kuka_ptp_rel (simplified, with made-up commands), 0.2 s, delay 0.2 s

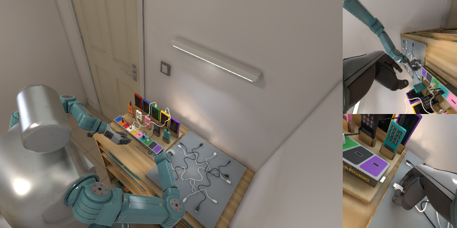R joints 55 44 -75 97 27 -53 72, 535 -188 810, 1 17 -99, 100 -6 0, 4, tips 18 32 106, 18 59 108, 6 43 71. L joints 65 35 -76 143 25 -65 -14, 387 -5 1024, 78 -14 -61, 17 98 0, 16, tips 15 -25 124, 15 -69 125, 6 -44 74. Torso joints 319. Base. Camera 30 -517 1843, 58 39 -71, 63 -77 9

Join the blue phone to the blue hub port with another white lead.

R: PTP_REL {A1 1.08, A2 0.19, A3 0.63, A4 1.83, A5 1.18, A6 -2.24, A7 -0.28}
R: GRIP(0.0)
R: SET_thumb({thumb_x -0.8, thumb_y -3.7, thumb_z 2.9})
R: SET_index({index_x -0.9, index_y 2.5, index_z 2.9})
R: SET_middle({middle_x 0.0, middle_y 0.0, middle_z -1.9})
L: PTP_REL {A1 -0.01, A2 0.05, A3 0.00, A4 -0.07, A5 0.03, A6 0.11, A7 -0.04}
